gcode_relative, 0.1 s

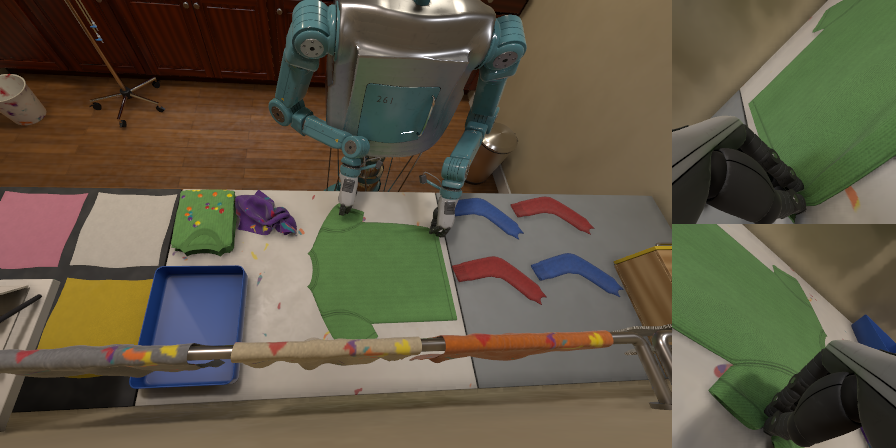R 285 -120 16, 5 -1 -100, 96 -26 5, 0, tips 14 39 125, 21 48 125, 5 49 125. L 359 179 16, 6 -1 -100, -100 0 -6, 0, tips 15 -36 125, 22 -50 126, 4 -48 125. Base. Camera 783 -246 905, -45 9 -89, 3 100 9

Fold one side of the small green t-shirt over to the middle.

T1 G91 G1 X-0.2 Y-0.3 Z-0.2
